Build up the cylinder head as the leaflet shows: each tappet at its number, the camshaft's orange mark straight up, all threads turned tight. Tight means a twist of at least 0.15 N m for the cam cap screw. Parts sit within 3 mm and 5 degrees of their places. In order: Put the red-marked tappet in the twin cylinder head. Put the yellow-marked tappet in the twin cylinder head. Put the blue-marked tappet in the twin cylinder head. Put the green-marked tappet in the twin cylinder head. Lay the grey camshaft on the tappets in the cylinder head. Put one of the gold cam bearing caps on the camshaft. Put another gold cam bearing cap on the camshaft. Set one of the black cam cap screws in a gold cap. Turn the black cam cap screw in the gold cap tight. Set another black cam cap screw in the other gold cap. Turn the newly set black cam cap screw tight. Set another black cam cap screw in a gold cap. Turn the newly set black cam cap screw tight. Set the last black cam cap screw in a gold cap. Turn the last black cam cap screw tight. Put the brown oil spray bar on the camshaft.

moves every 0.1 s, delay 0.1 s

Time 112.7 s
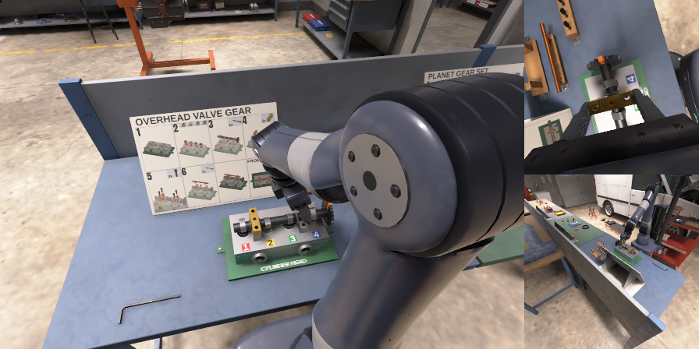C546 R527629351536593507520500402070e527525282 E489546

hold
R501501500
R501504500
R501507500500501500500
R501509500
R501509500
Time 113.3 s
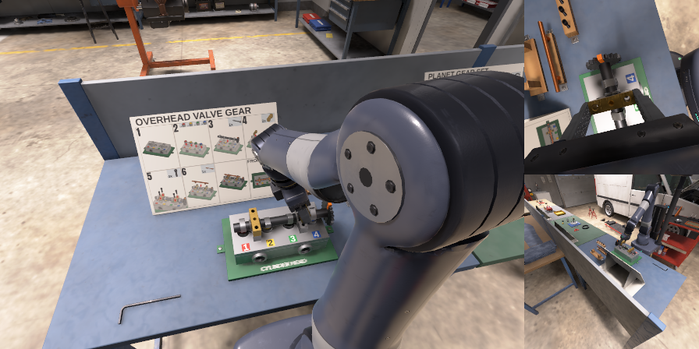C546 R527631351536593507519500402070e526525284 E489546

R501509499
R500509499
R500508500
R501505500
R501503500
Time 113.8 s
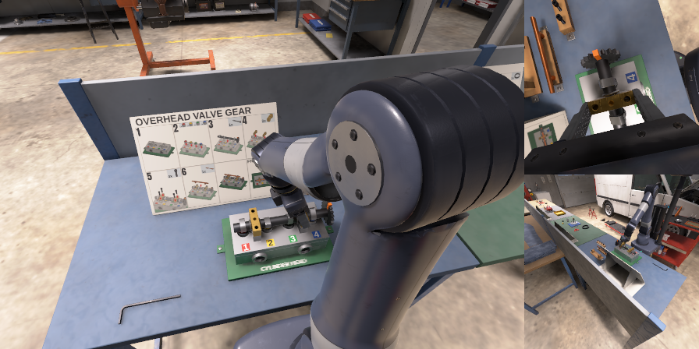C546 R527636351537593507519500402070e525526287 E489546

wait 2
R501500500
hold
R500500500500500500500
hold
R501500500500500500510
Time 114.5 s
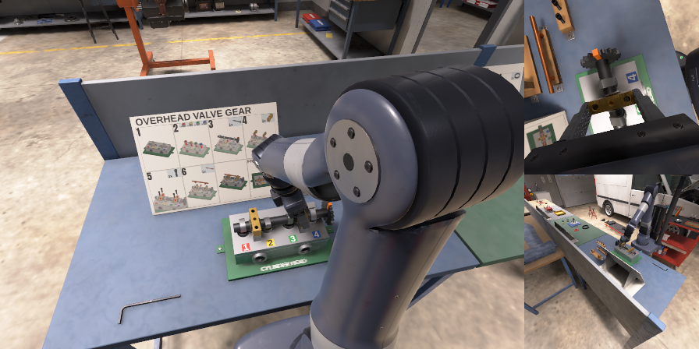C546 R527636351537593507519500402070e525526287 E489546

R501500499500500500506
hold
hold
R500498500
R500496500
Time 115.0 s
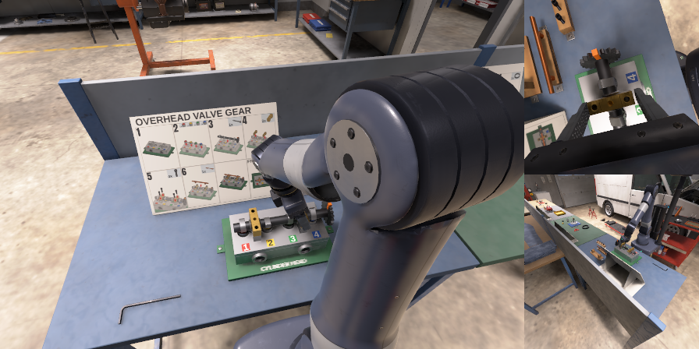C546 R528636351537593507519500402076e525526287 E489546

R501491500499500501500
R502483500499499501500
R506477503499497501500
R514476508497492501500
R525479514494484502500
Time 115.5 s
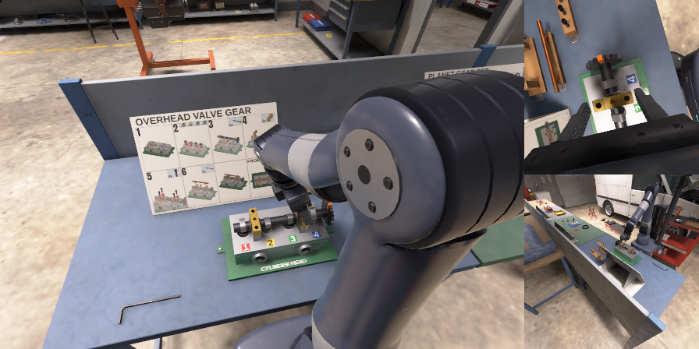C546 R529628352535593507523499403076e528525282 E489546

R537485522491475504500
R544493526490468506460
R547502528489463506460
R548509528489459506460
R548516528490456507464
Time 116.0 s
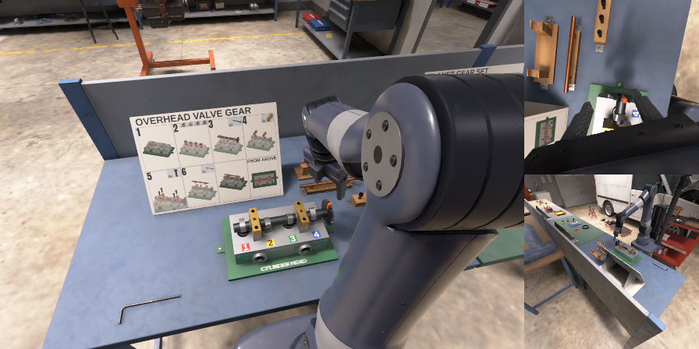C546 R547623362524597505565488425062e531525287 E489546

R548521528492455508500
R546527527494456508500
R542532524495459507500
R534534519497467506500
R526532514498476504500
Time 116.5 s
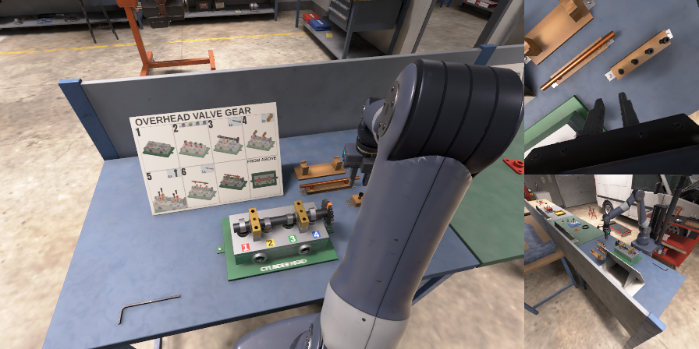C546 R572636376505600501600495495026e544533308 E489546

R515522508500486502500
R506513503500493501500
R502505500
R500502500
hold
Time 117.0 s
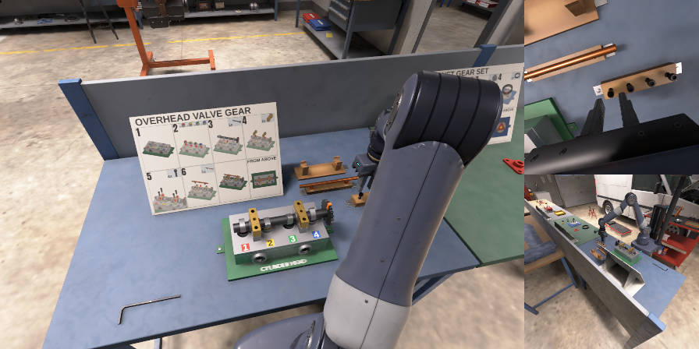C546 R579646381500600500598500520026e551540318 E489546

hold
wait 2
R499499499
hold
hold
R500499499
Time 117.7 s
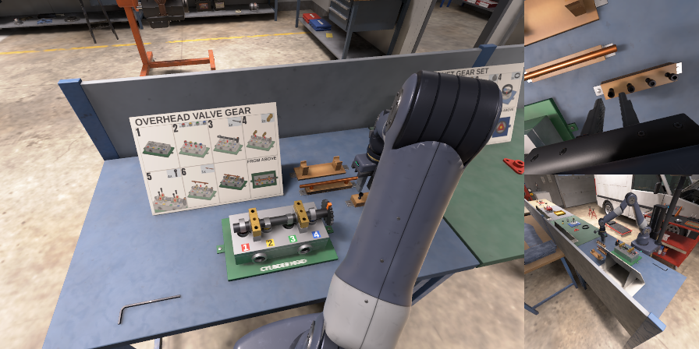C546 R579646381500600500598500520026e551540318 E489546

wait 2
R500501499
R500504499
R499508499
R499511499
R499512499
R500510499
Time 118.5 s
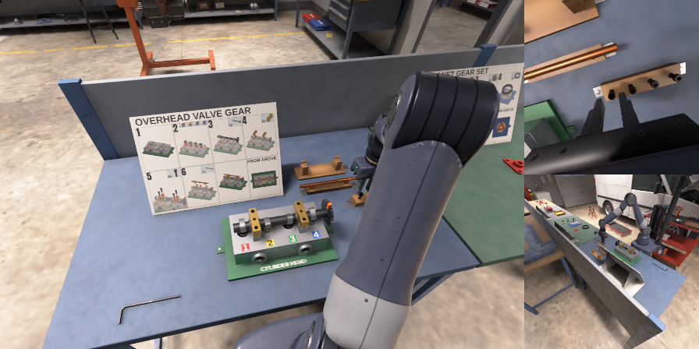C546 R579649380500600500598500520026e552541319 E489546

R500507499
R500504499
hold
hold
R500500500500500500474
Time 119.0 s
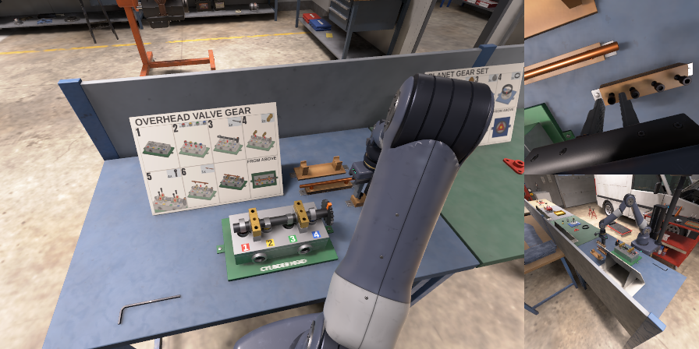C546 R579653380500600500598500520026e552542320 E489546

hold
hold
R500499499
hold
hold
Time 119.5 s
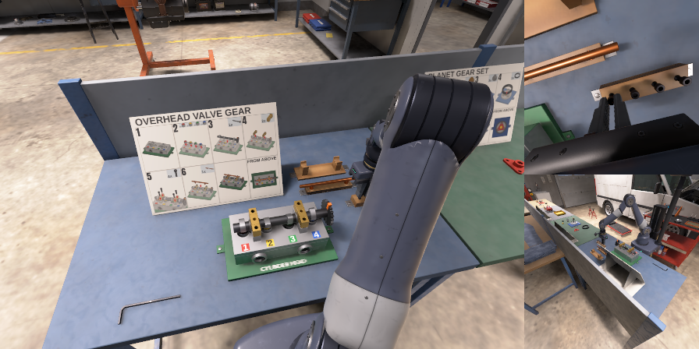C546 R579653380500600500598500520011e552542320 E489546

R500497499
R500493499
R500487500
R500482500
R498477499500499500500
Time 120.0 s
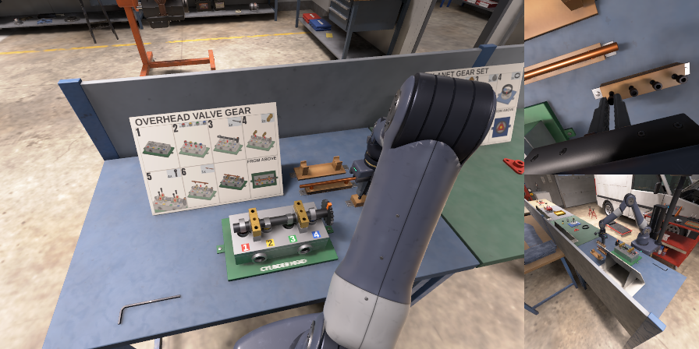C546 R579650380500600500598500520011e552541319 E489546

R496474498500497500500
R490471496500490500500
R482472493500482500500
R471472489500472500500
R462471486500462500500
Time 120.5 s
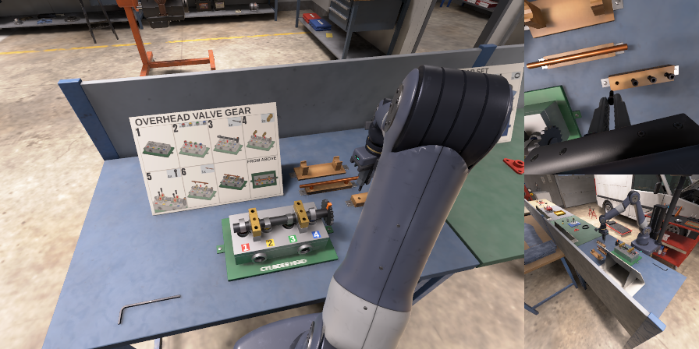C546 R573635378500600500592500539011e545534309 E489546

R456473483500454500500
R453476482500448500500
R455480483500448500500
R454482483499446500500
R455485483499446500500
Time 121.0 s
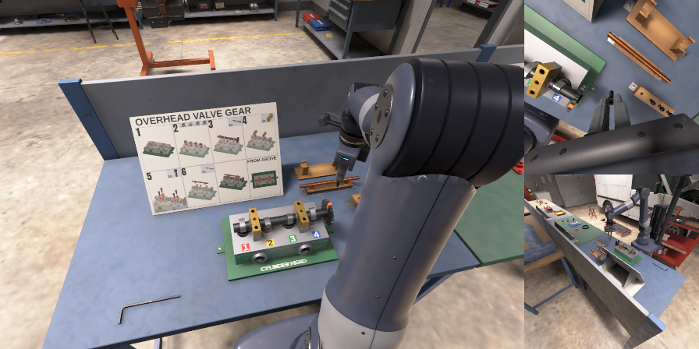C546 R550622370501600500527500596011e535527295 E489546

R455488483500446500500
R455490483500446501500
R454492483500445501500
R452495482499446501500
R451497482499448500500
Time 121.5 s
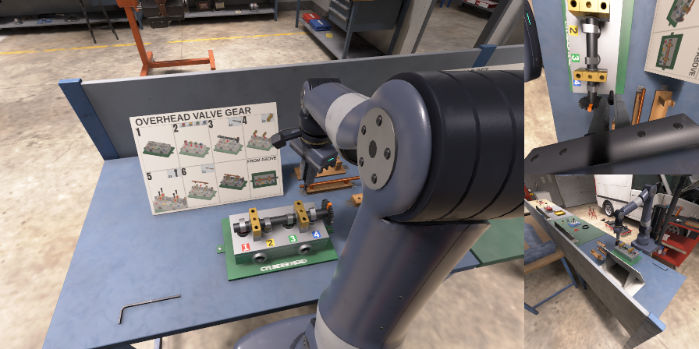C546 R525617361501600500432501573011e529525284 E489546

R448501481500448500500
R449505481500452501500
R456509483499460501500
R466511487499471501500
R478510492500482501500
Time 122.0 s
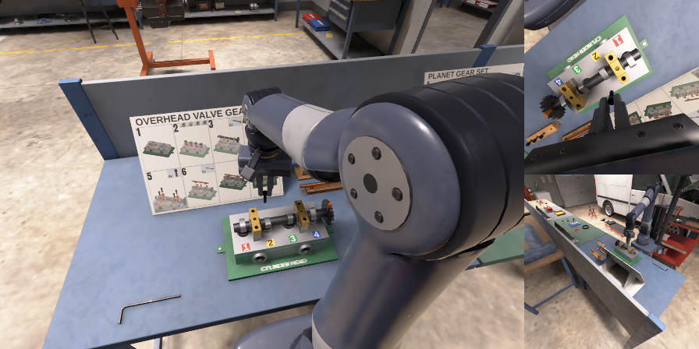C546 R499619352502600499400502496011e526525283 E489546

R489507496500491501500
R496504498
hold
hold
R501499500500500500500
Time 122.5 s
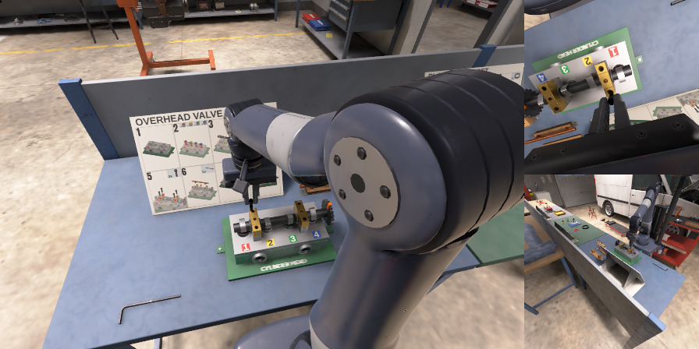C546 R495622351501600499401501484011e525525283 E489546

hold
R502501501
R503502501
R503503501
R502504500
R502505500
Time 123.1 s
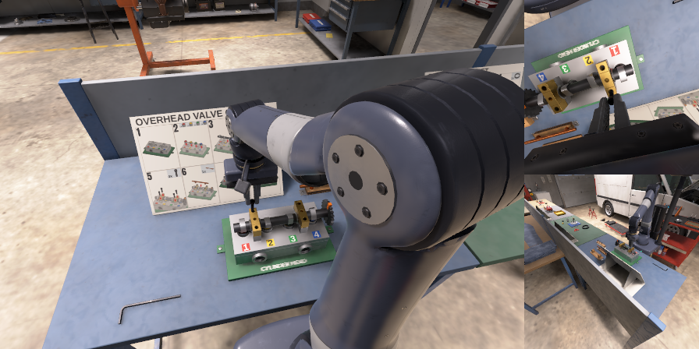C546 R495624351501600499401501484011e525525284 E489546

R501506500
R501506500
R500505500
R500505500
R501505500
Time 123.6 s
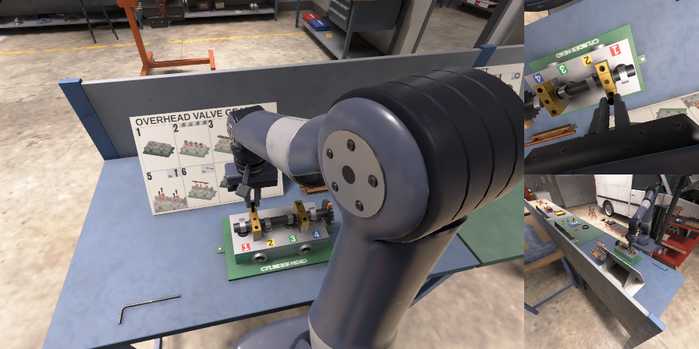C546 R495627351501600499401501484011e524525286 E489546

R501505500
R501505499
R500506499
R500505500
R501505500
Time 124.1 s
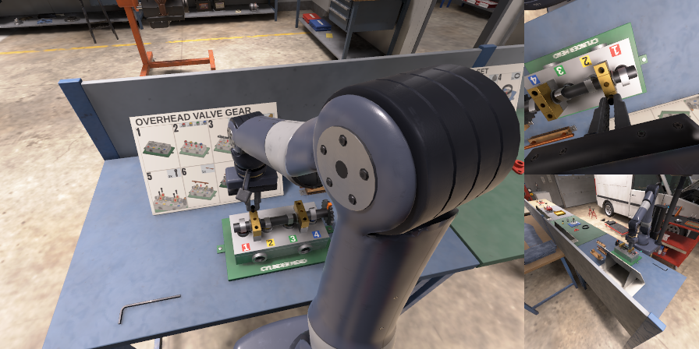C546 R495630351501600499401501484011e523526287 E489546

R501504500
hold
hold
R501502499500525500500
R501502499500550500500
R500502499500560500500
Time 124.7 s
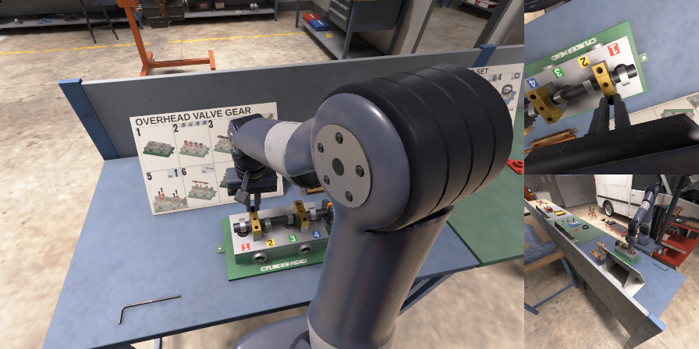C546 R495630351501600499400501509011e523526287 E489546

R500501499500560500500
R500501499500560500500
R500501499500561500500
R500500499500561500500
R499500500500560500500
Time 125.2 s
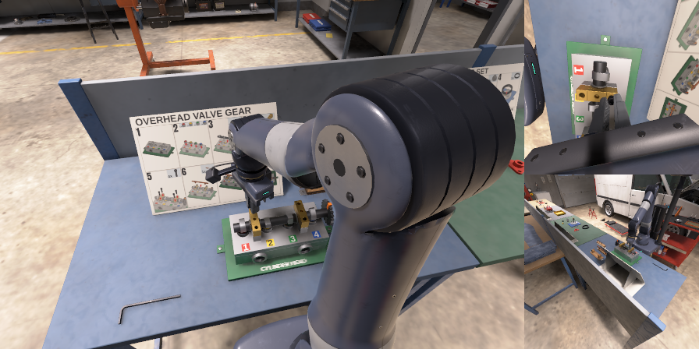C546 R495630351501600500454501589011e523526287 E489546

R499500500500561500500
R499499500500560501500
R499499500500561501500
R499499500500561500500
R499499500500562500500
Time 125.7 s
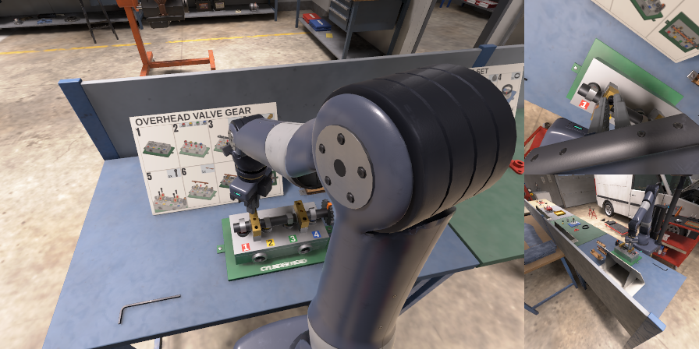C546 R495631351501600500569500573011e523526287 E489546

R500499500501560501500
R500499501501561501500
R500499501500561500500
R500499501500561500500
R500499501500560500500
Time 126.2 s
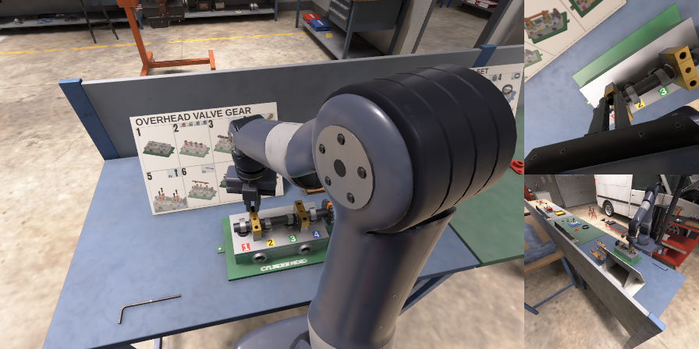C546 R495631351501600499595499468011e523526287 E489546

R500499500500559500500
R500499500501559500500
R500499500501559500500
R501499500500559500500
R501499500500560500500
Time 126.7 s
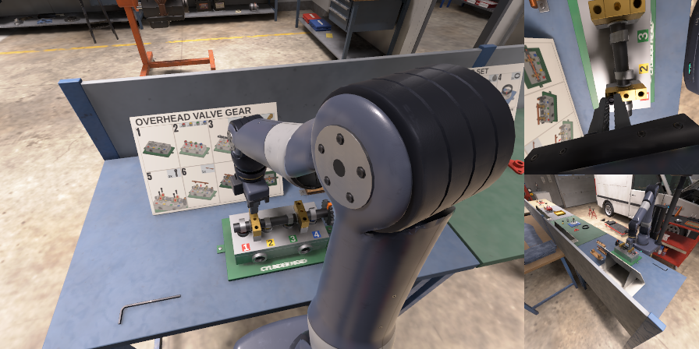C546 R495631351501600500514500401011e523526287 E489546

R501499500500553500510
R501499500500511500508
R501499500500465500500
R500500499500444500500
R500500499500440500500
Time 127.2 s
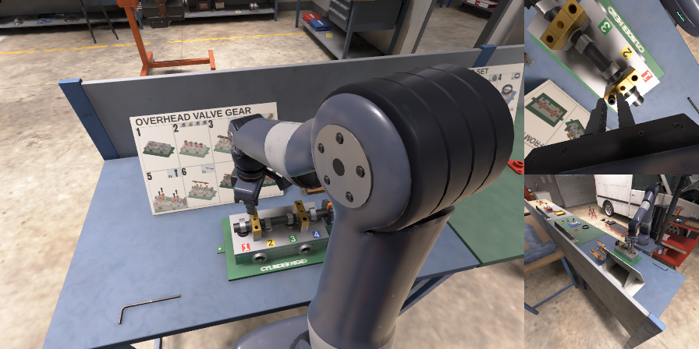C546 R495630351501600500484500401019e523526287 E489546

R501499500500439500500
R501499500500441501500
R501500500500439501500
R501500499500440500500
R501499499500441500500
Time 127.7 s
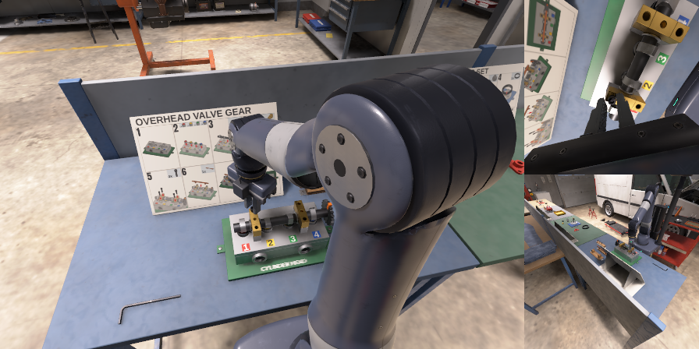C546 R495630351501600500588499452019e523526287 E489546

R500499500500439500500
R500500500500440500500
R501500500500440500500
R501499500500440500500
R501499500500441500500
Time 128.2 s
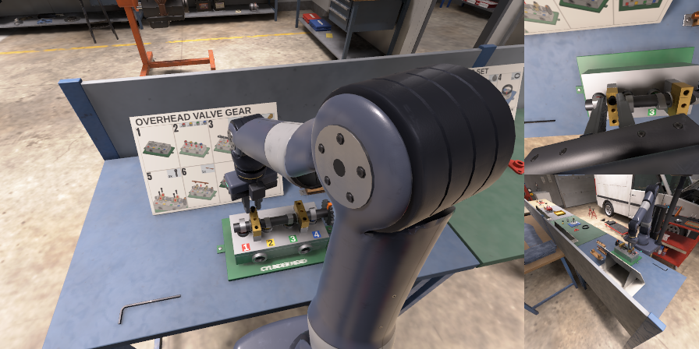C546 R495630351501600500586499550019e523526287 E489546

R501499499500439500500
R501500499500439500500
R500500500500441500500
R500499500500439501500
R501499500500439501500
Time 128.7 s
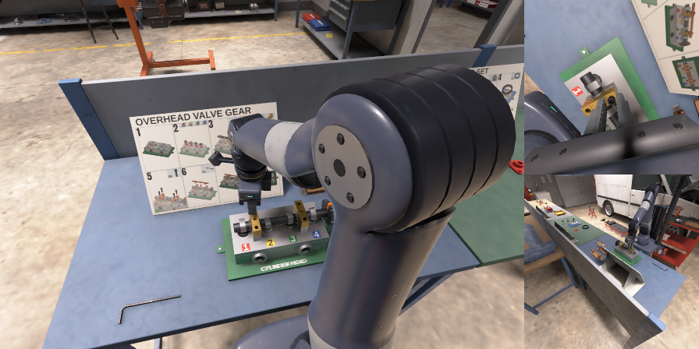C546 R495630351501600499493501600019e523526287 E489546

R501499499501439500500
R501500500501439500500
R501499500500441500500
R501499500500441500500
R500500499500444500500
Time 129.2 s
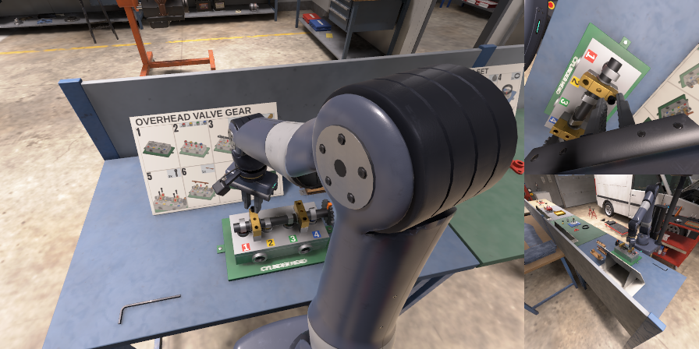C546 R495630351501600499407501536019e523526287 E489546

R500500499500465500500
R501500500500487500500
R501499500
hold
hold
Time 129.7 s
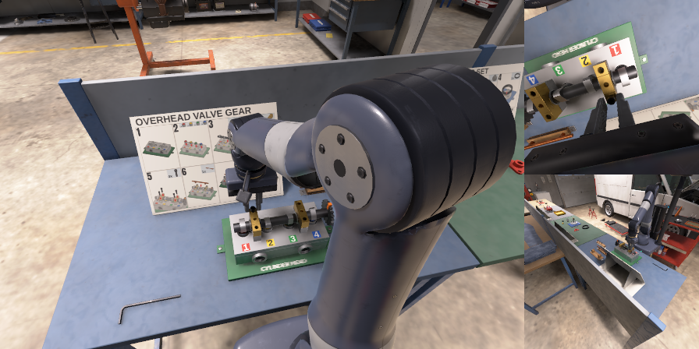C546 R495630351501600499401501483019e523526287 E489546

hold
R501500500
R502500500
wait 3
R500500500500525500481
R500500500500550500500
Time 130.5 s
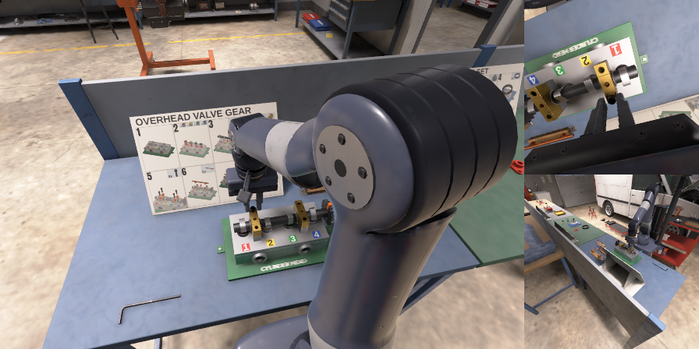C546 R496630351501600499401501487018e523526287 E489546

R501500500500560500500
R501500500500560500500
R501500500500560500500
R501500500500561500500
R501500500500560500500
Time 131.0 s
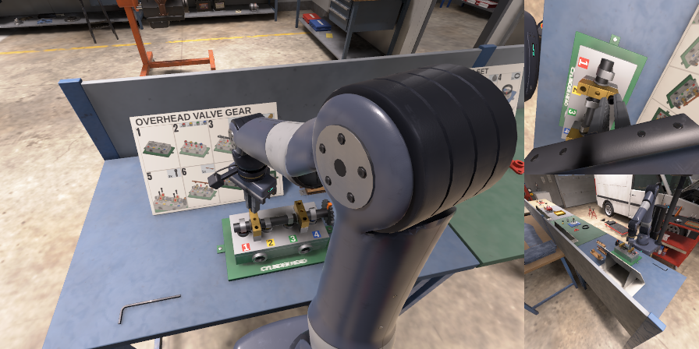C546 R496630351501600499445501583011e523526287 E489546

R501500500500560500500
R501500500500560500500
R501500500500560500500
R501500500500559500500
R501500500500561500500
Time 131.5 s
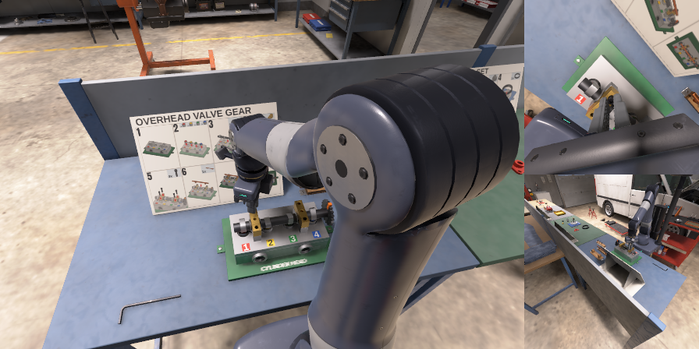C546 R496630351501600500540500591011e523526287 E489546

R501500500500561500500
R501500500500560500500
R501500500500560500500
R501500501500561500500
R501500501500560500500
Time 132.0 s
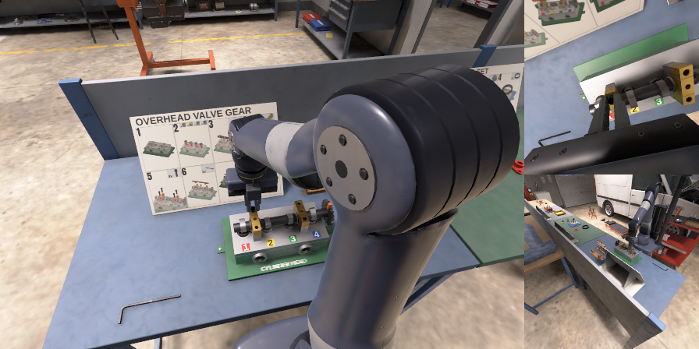C546 R495630351501600500600499492011e523526287 E489546

R501500500500561500500
R501500500500559500500
R501500500500559500500
R501500500500560500500
R501500500500560500500
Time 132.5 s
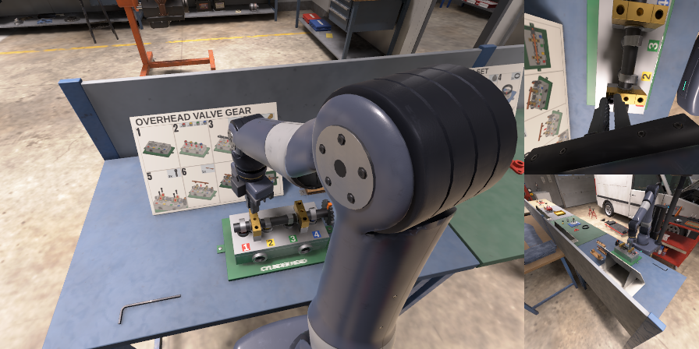C546 R495630351501600500546499411011e523526287 E489546

R501500500500560500500
R501500500500552500510
R501500500500510500508
R501500500500466500500
R501500500500444500500
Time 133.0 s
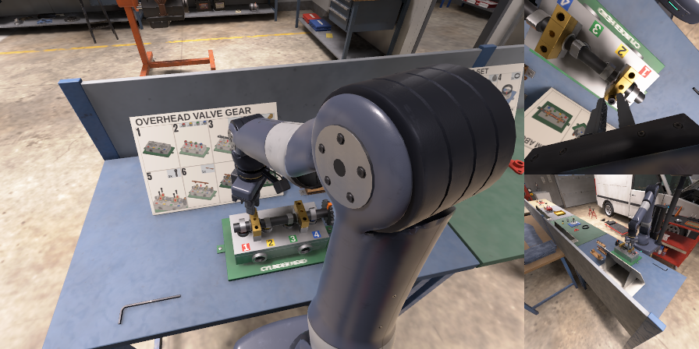C546 R495630351501600500466500406019e523526287 E489546

R501500500500440500500
R501499500500439500500
R501499499500439501500
R500500499500439501500
R500500500500440500500
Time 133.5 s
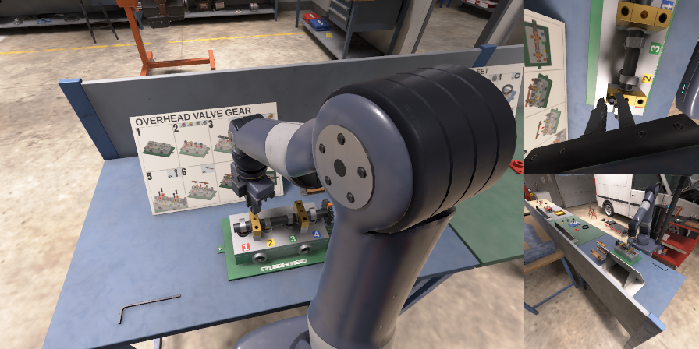C546 R496630351501600500575499434019e523526287 E489546

R500500500500440500500
R501500500500440500500
R501500500500440500500
R501500500500439500500
R501499500500441500500
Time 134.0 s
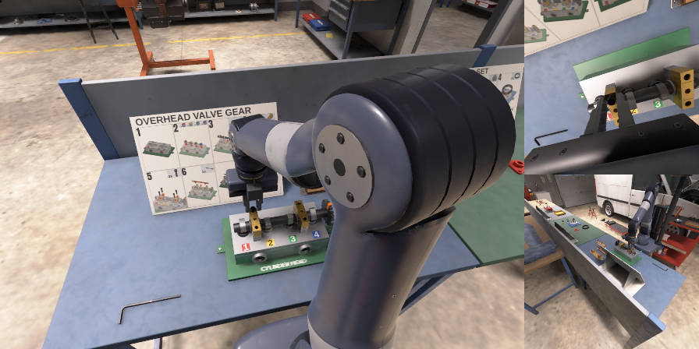C546 R495631351501600500592499540019e523526287 E489546

R501499499500441500500
R500500499501440500500
R500500500500440500500
R501500500500439500500
R501500500500439500500
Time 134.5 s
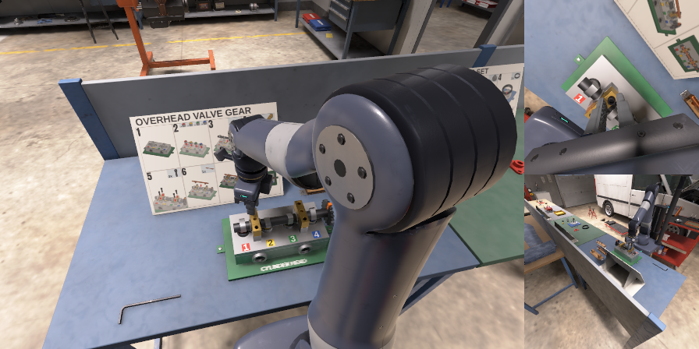C546 R495631351501600500505500600019e523526287 E489546

R501500499500439500500
R500499500500439500500
R501499500500440500500
R501500500500439500500
R501500499500441501500
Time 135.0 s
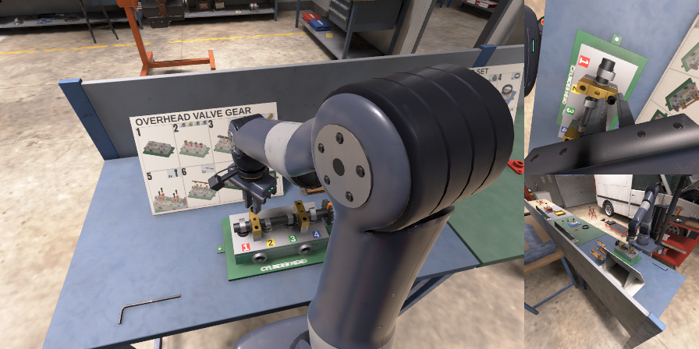C546 R496631351501600499412501547019e523526287 E489546

R500500499500444501500
R501500500500464500500
R501500500
R501499500500498500500
hold
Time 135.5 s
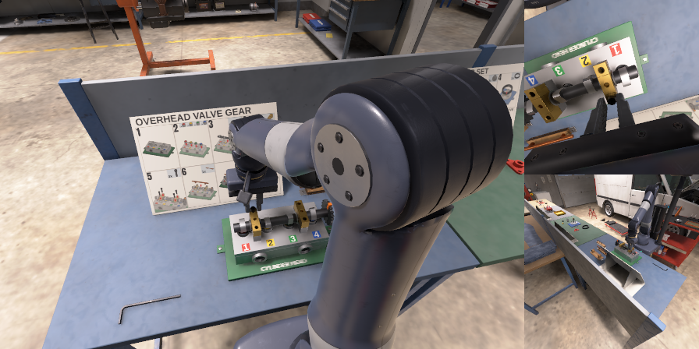C546 R496631351501600499401501484019e523526288 E489546

hold
R500500500500525500481
R500500500500550500500
R501500500500559500500
R501500499500559500500
